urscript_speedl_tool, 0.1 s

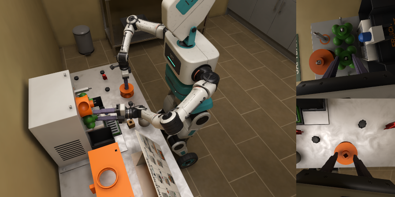R -167 1094 1102, 0 100 0, -20 0 98, 64. L -292 933 691, -100 1 -7, 1 100 0, 52. Base. Camera 1190, 0 75 66, 100 0 0

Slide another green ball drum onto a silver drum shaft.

speedl(in_tool([0.000, 0.002, 0.070, 0.00, 0.00, 0.00]), a=5) # right
rq_move(128) # right
speedl(in_tool([0.000, 0.000, 0.000, 0.00, 0.00, 0.00]), a=5) # left
rq_move(151) # left
set_base([0.000, 0.000, 0.00])
